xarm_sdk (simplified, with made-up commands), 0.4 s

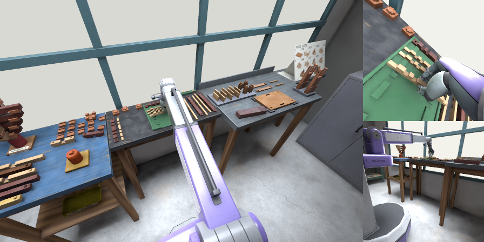R 779 -74 866, -20 -3 -98, 98 -1 -20, 7, tips 15 36 122, 24 58 122, 6 58 123, -8 29 64, -17 31 56. Base. Camera 32 137 1487, 67 -30 -68, -41 -91 0
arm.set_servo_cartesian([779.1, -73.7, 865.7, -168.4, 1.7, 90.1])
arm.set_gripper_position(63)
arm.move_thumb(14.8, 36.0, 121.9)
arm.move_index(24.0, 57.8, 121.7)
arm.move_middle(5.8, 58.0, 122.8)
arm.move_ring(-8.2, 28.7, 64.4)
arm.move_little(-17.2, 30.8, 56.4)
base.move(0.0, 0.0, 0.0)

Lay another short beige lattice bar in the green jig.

arm.set_servo_cartesian([778.1, -73.5, 862.2, -168.0, 1.8, 90.3])
arm.set_gripper_position(0)
arm.move_thumb(16.0, 48.5, 117.5)
arm.move_index(22.8, 51.9, 119.9)
arm.move_middle(5.5, 52.1, 120.3)
arm.move_ring(-8.4, 28.9, 62.7)
arm.move_little(-16.4, 31.0, 57.8)
base.move(0.0, 0.1, 0.0)
